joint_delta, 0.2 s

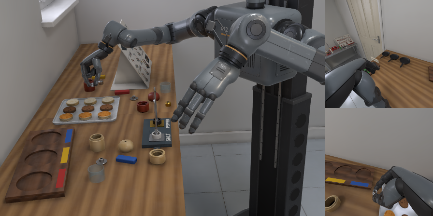R joints -14 69 13 128 50 -71 81, 515 -410 1043, 22 36 -91, 73 -67 -9, 1, tips 18 33 123, 24 57 125, 6 44 67, -13 42 60. L joints 30 77 -4 113 73 -78 68, 599 334 1206, 14 -43 -89, -91 -41 5, 96, tips 17 13 122, 29 -106 123, 6 -107 125, -18 -107 121. Torso joints 693. Base. Camera 1148 1041 1610, -50 -76 -41, -82 57 -6

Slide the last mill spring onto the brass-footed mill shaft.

R501500499499500501500499t501505499i499495499m500500500r500500500 L503499497498499500500500t500500500r500500500 B475501441
